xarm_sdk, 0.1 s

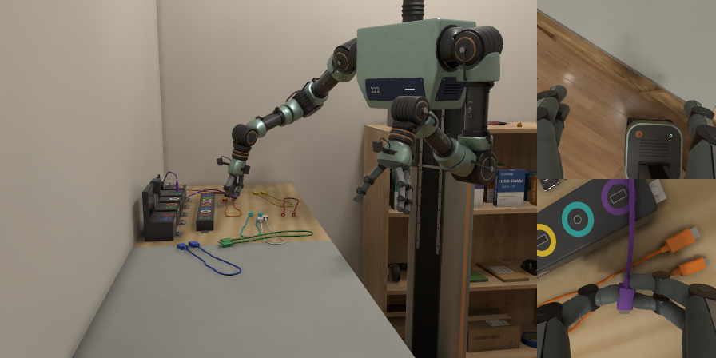R 384 -536 827, 20 -15 -97, -79 -61 -7, 8, tips 0 -14 128, 12 10 130, -12 12 130. L 415 235 950, 41 0 -91, 0 -100 0, 126, tips 0 75 145, 12 -74 147, -12 -74 147. Base. Camera 1347 1128 1228, -55 -81 -17, -83 56 -1
right.set_servo_cartesian([384.5, -535.5, 826.9, -176.1, -13.8, -53.1])
right.set_gripper_position(56)
right.move_thumb(0.0, -14.3, 127.8)
right.move_index(11.5, 10.3, 129.8)
right.move_middle(-11.5, 12.0, 130.1)
left.set_servo_cartesian([415.4, 234.5, 950.0, -179.8, -24.1, -0.1])
left.set_gripper_position(850)
left.move_thumb(0.0, 75.1, 145.4)
left.move_index(11.5, -74.1, 146.5)
left.move_middle(-11.5, -74.1, 146.5)
base.move(0.0, 0.0, 0.0)

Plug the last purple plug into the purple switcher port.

right.set_servo_cartesian([397.7, -536.7, 832.3, -168.5, -17.6, -50.9])
right.set_gripper_position(0)
right.move_thumb(0.0, 3.9, 116.4)
right.move_index(11.5, -5.4, 120.5)
right.move_middle(-11.5, -5.5, 120.3)
left.set_servo_cartesian([415.7, 234.4, 950.0, -179.8, -24.1, 0.0])
base.move(-0.1, -0.1, 0.0)
